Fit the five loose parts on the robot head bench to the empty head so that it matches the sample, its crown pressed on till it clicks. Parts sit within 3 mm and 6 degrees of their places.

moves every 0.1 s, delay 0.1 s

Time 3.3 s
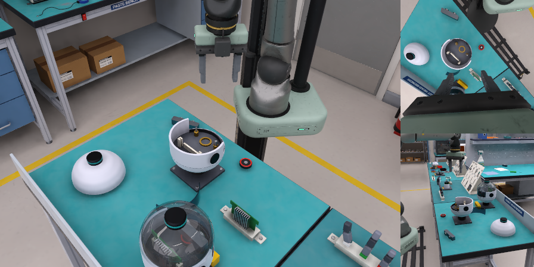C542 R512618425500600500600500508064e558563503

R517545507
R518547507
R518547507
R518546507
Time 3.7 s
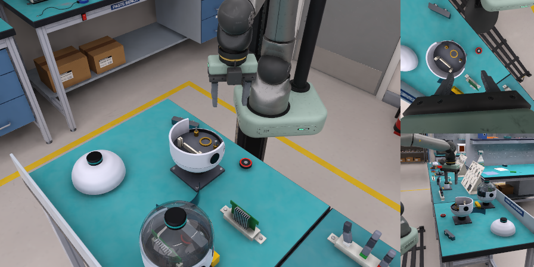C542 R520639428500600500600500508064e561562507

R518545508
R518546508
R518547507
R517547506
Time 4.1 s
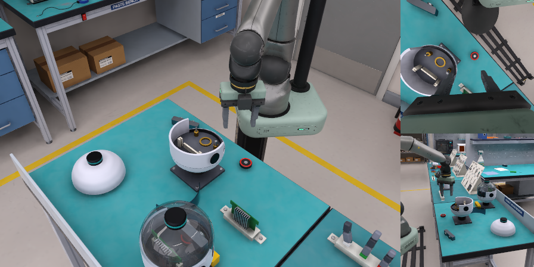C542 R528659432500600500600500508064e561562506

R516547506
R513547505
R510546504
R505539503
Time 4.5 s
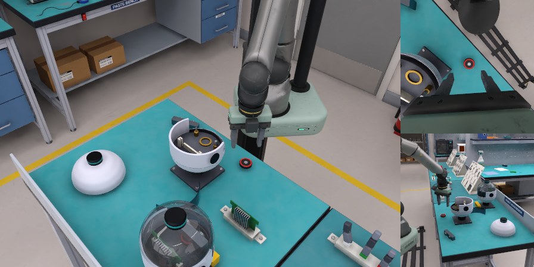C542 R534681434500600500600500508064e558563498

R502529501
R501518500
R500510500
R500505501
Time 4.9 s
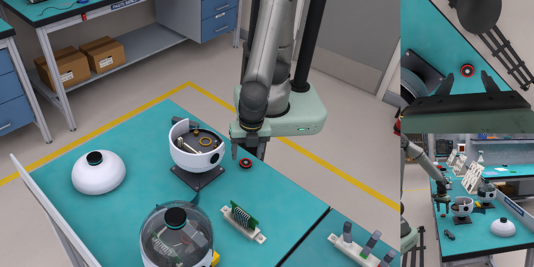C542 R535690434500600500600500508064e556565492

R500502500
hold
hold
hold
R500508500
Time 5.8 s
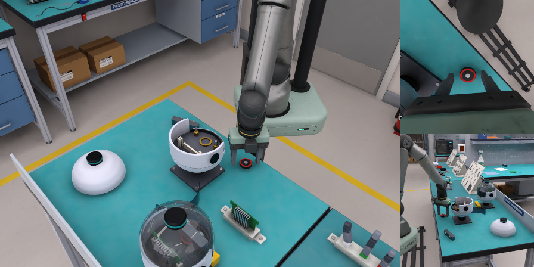C542 R535696434500600500600500508064e553566486

R500503500
hold
R500500500500500500460
R500500500500500500460
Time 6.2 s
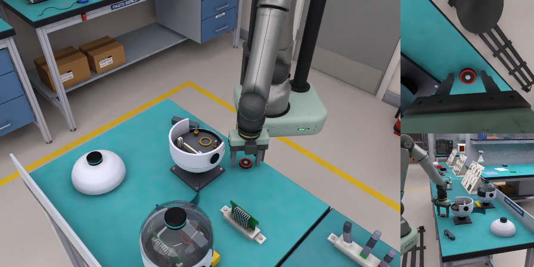C542 R535697434500600500600500508042e553566486

R500500500500500500460
R500500500500500500490
R500500500500500500490
R500500500500500500490
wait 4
R500493500
R499484500
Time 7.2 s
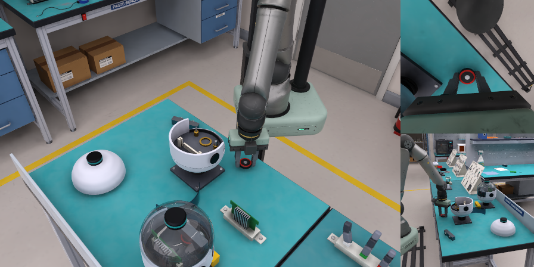C542 R535697434500600500600500508038e553566487

R497471500500501500500
R494460500
R490454500500502500500
R484452499500503500500
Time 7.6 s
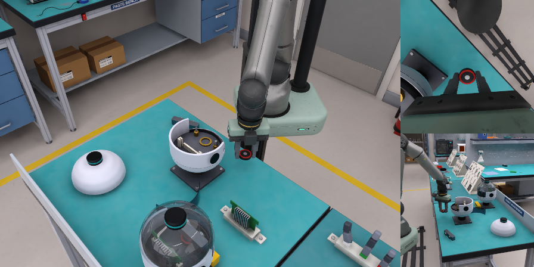C542 R533682434500600500600500506038e558563499

R476455499500503500500
R468461500500503500500
R459470499501503500500
R455479499501503500500
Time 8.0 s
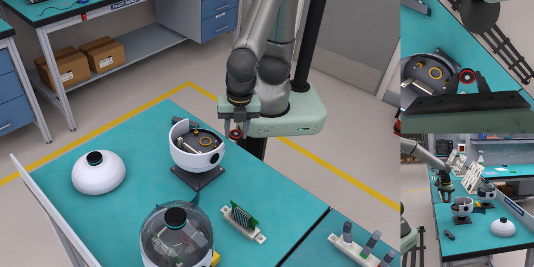C542 R518662434500600500600500501038e559563504

R459492499
R467503500500502500500
R480516500
R492524500
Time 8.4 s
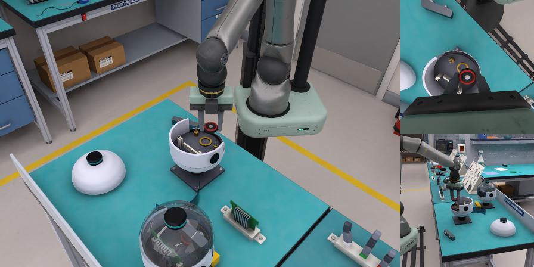C542 R504663434501600500600499498038e553564497

R498520500
R500512500
R500505500
R501502500
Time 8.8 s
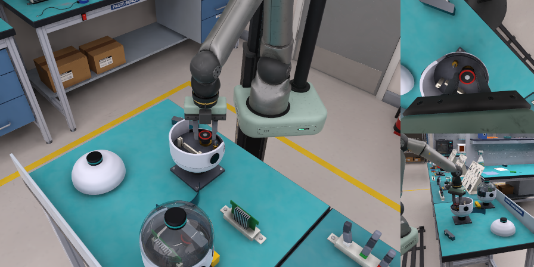C542 R503669434500600500600500498038e552564495

hold
hold
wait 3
R500503500
R500506500
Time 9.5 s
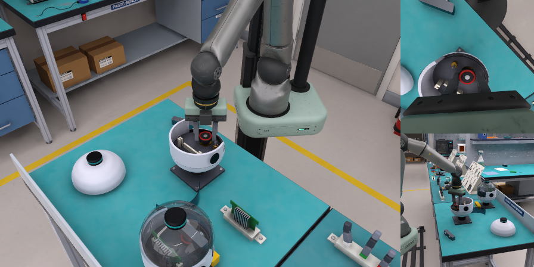C542 R503669434500600500600500498038e552564495

R500508499
R500507499
R500504500
hold
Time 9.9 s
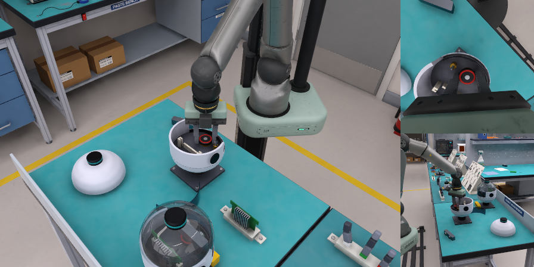C542 R503672434500600500600500498038e551565493

hold
R500501500500500501510
R500501500500500501509
R500502500500500500500
hold
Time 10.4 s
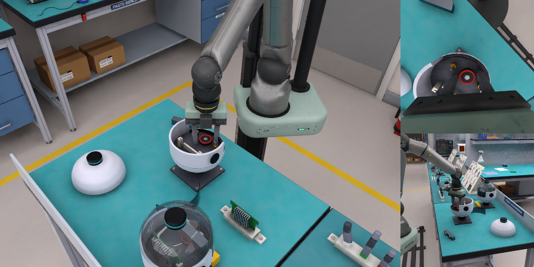C542 R503672434500600500600500498047e551565493

hold
hold
R500492500
R500484500
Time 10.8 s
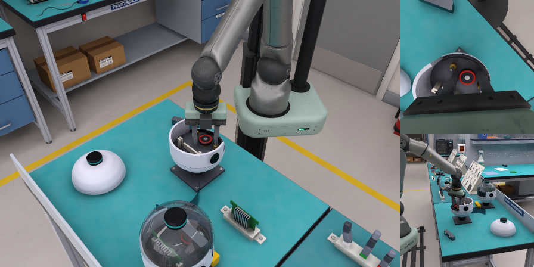C542 R503671434500600500600500498047e551565494

R500476500
R501472497500499500500
R506473488500495500500
R511478477500490500493
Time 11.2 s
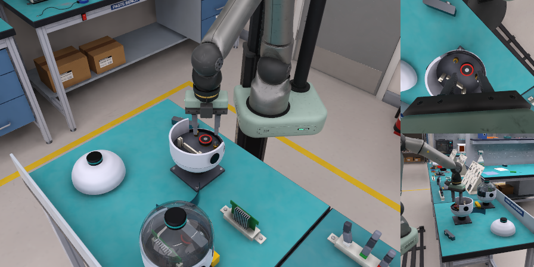C542 R505660431500600500600500502047e554564498

R514488467500487500500
R517497461500484500500
R518503458500483500500
R519506458500483500500
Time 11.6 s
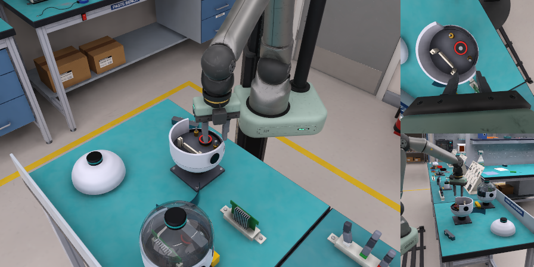C542 R512657415500600500597500525040e552566489

R518509459500483500500e489510472
R518511459500483500500
R517514461500483500500
R518517461499483500500
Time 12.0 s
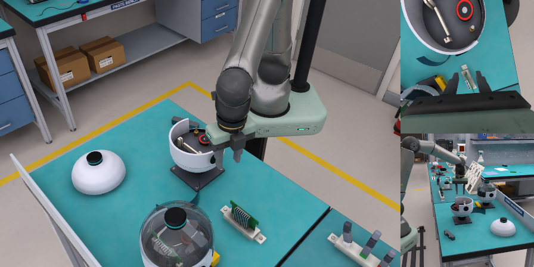C542 R520662397500600501587500549040e548571476

R516520462499484500500
R515523465500485500500
R512526473500489500500
R508526483499492500500
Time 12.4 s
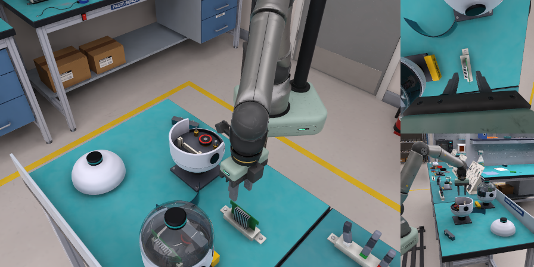C542 R526672382500600501574500567040e545578463

R504519492
R501512498
R500505500
R499502500
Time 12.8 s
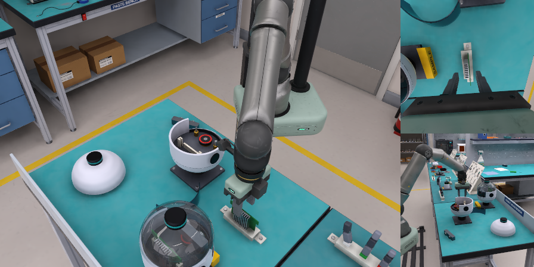C542 R527678380500600500572500570040e544581459

hold
hold
hold
R500506500
R500513500
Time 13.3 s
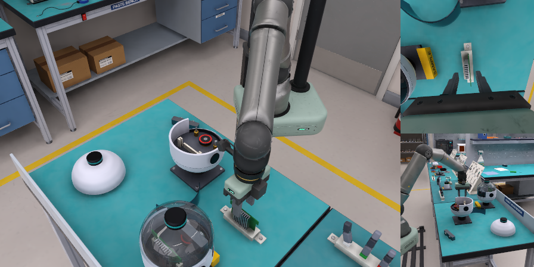C542 R527679380500600500572500570040e544581459

R500519500
R500520501
R500516500
R500509500
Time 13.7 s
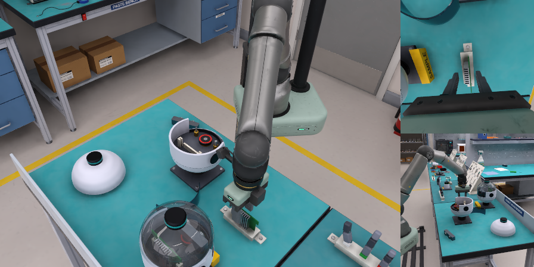C542 R527687380500600500572500569040e543583456

R500504500
R500502500
R500501500500500500460
hold
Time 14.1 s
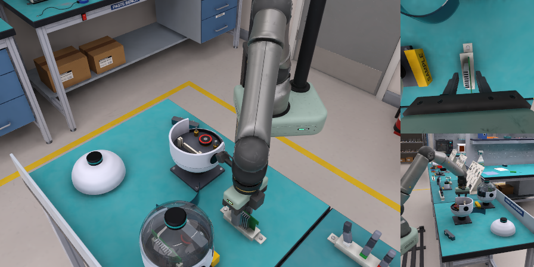C542 R527688380500600500572500569039e543583456

hold
hold
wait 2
R500493500
R500487500
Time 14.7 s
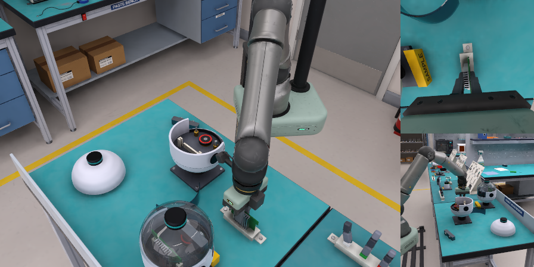C542 R527688380500600500572500569013e543583456

R500482500
R499479501
R496470505
R492463510
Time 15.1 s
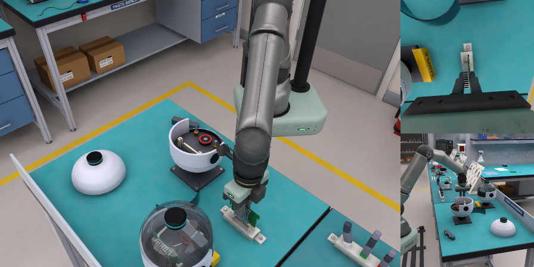C542 R526679380500600500572500570013e544580461

R487458515
R483456519
R479458523
R477463527
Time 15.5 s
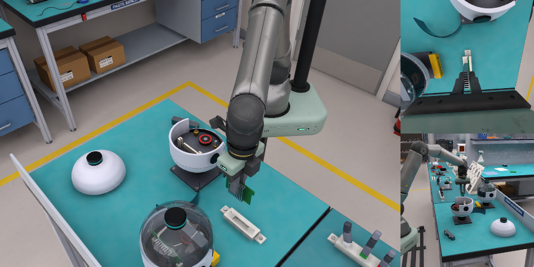C542 R520661388500600500572501570013e545573472

R474470531
R471476534
R468485536
R466493538
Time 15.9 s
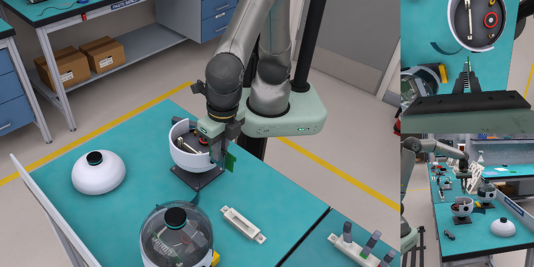C542 R508648402500600499572501570013e546568483

R466499539
R469505537
R476513528
R484517518
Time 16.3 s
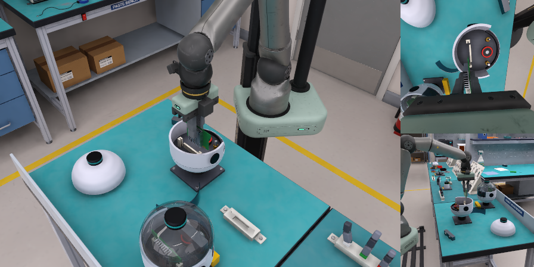C542 R494649418500600500572500569013e545567489

R492515509
R498510502
hold
R500502499
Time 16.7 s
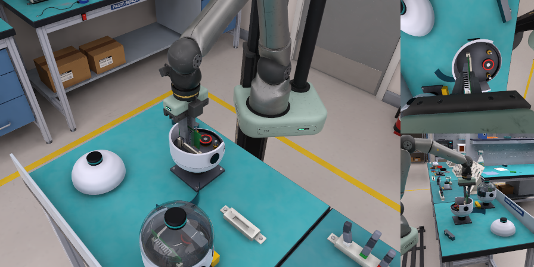C542 R491655422500600500572500569013e544567489

R500501500
hold
hold
hold
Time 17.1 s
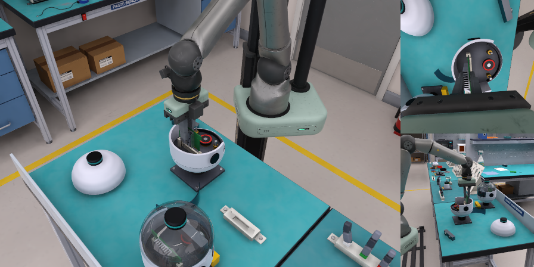C542 R491655422500600500572500569013e544567489

hold
R500503500
R500506501
R500506501
R500505500
R500504500
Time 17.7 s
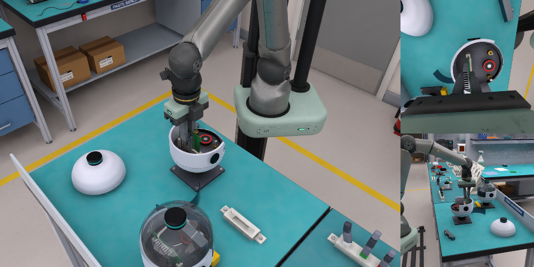C542 R491657422500600500572500569013e544567489

hold
hold
hold
R500503500
R500506500
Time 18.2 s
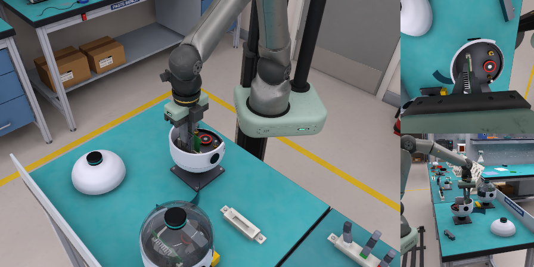C542 R491658422500600500572500569013e544567488

R500511500
R500513500
R500511500
R501508500
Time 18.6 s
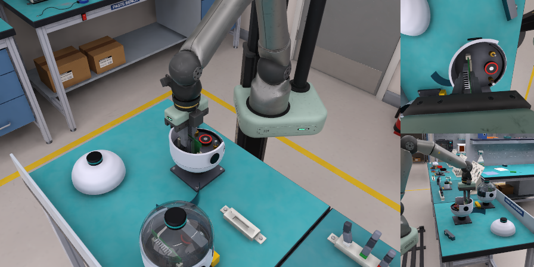C542 R491663422500600500572500569013e542568487

hold
hold
R500501500500500500513
hold
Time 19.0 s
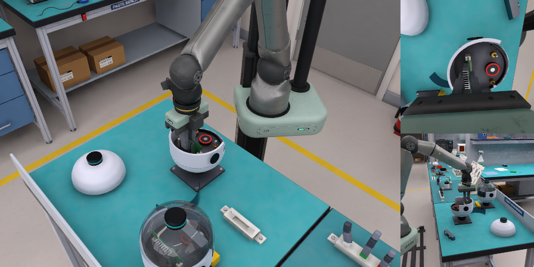C542 R491665422500600500572500570013e542568487

hold
hold
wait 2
R500493500
R500485500
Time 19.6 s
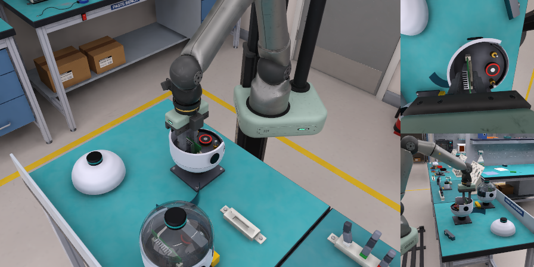C542 R491665422500600500572500570026e543568487

R500477499
R500473498500502500500
R500476492500510500500
R500483485500518499506
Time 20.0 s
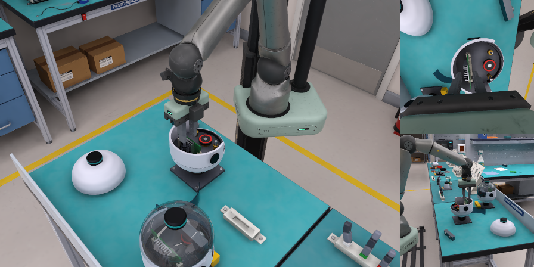C542 R491654421499600500574501567026e545567489

R499493479500524499500
R499500477500527500500
R500505477500528500500
R501508478500529500500
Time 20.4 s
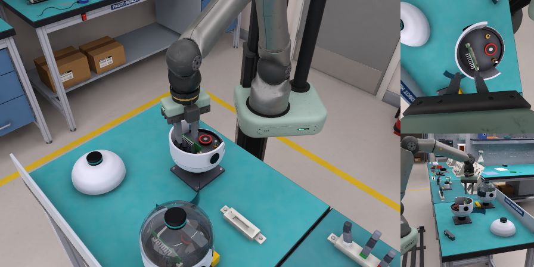C542 R491652412500600500594500535032e542570482

R500511480500529500500
R500512480500528500500
R499514482500528500500
R500516483500528500500
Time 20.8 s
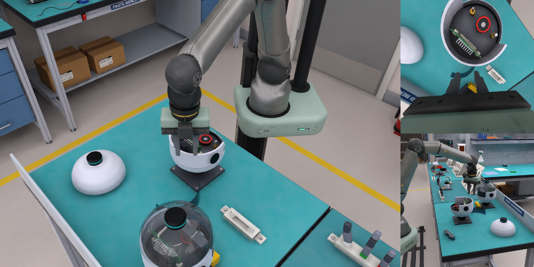C542 R491656403500600500600500492032e540574473

R500517484500529500500
R500518484500529500500
R500518484499528501500
R500519484499527500500
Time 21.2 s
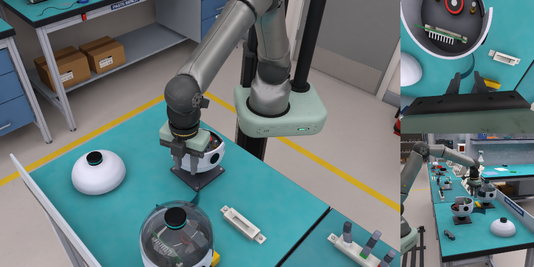C542 R491664396500600500586500449032e540578466

R500522485500527500500
R499525487500525500500
R501525490500518500500
R500524494500511500500
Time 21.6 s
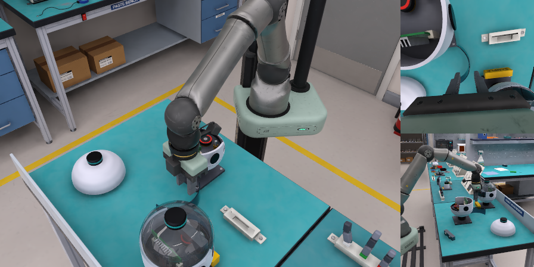C542 R491674390500600500561500421032e539583458

R500518497500505500500
R500511500
R500505500
R500502500
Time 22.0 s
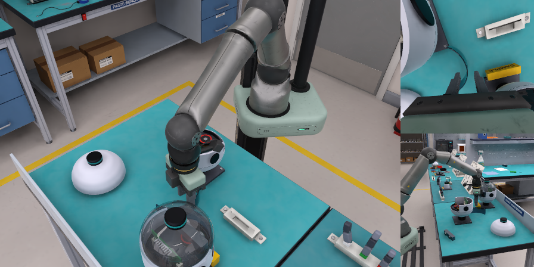C542 R491681388500600500555500416032e539585455

hold
hold
hold
R500507500
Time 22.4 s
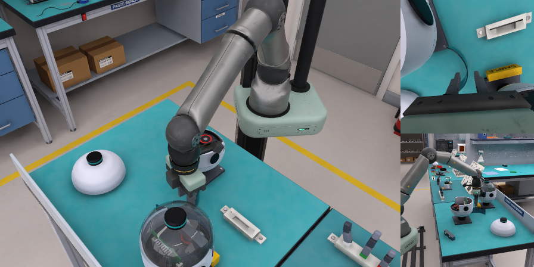C542 R491681388500600500555500417032e539585455

R500514500
R500519500
R500520500
R500516500
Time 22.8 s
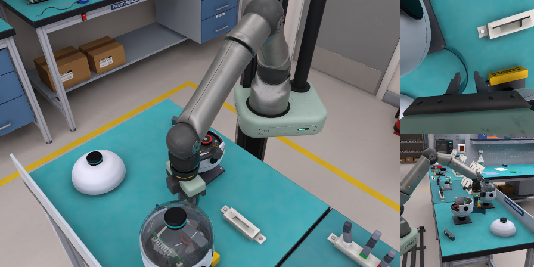C542 R491689388500600500555500417032e537588453

R500510500
R500504500
R500502500
hold
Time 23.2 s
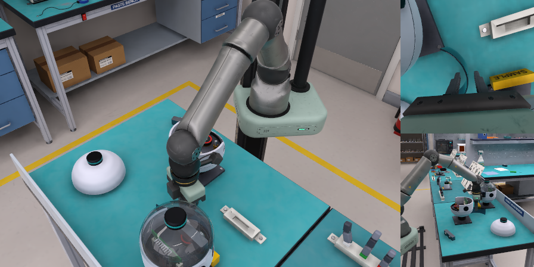C542 R491692388500600500555500417032e537589452

R500500500500501500468
hold
hold
hold
